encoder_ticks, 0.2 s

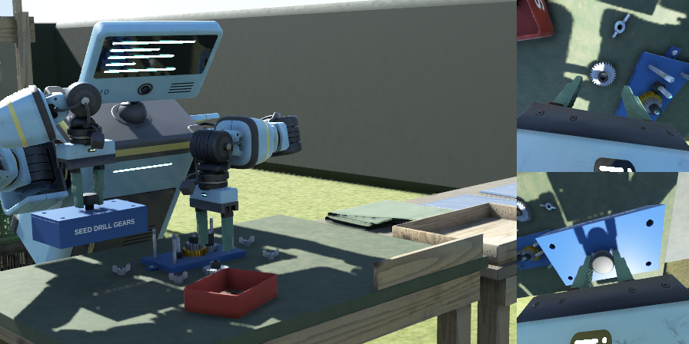R joints 146 62 -82 123 116 -106 67, 386 -273 179, -1 1 -100, 0 -100 -1, 35. L joints 132 4 -91 81 99 -92 -14, 509 -44 71, 0 1 -100, -100 1 0, 72. Torso joints 319. Base. Camera 1895 -1137 490, -74 65 -15, 66 75 -2
3708,2751,1112,3452,3372,840,2806,35,3553,2096,1017,2967,3175,1003,1892,72,319,0,0,2048

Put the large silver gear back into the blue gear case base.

3710,2749,1114,3450,3374,837,2807,25,3547,2099,1013,2974,3168,1010,1896,72,319,0,0,2048
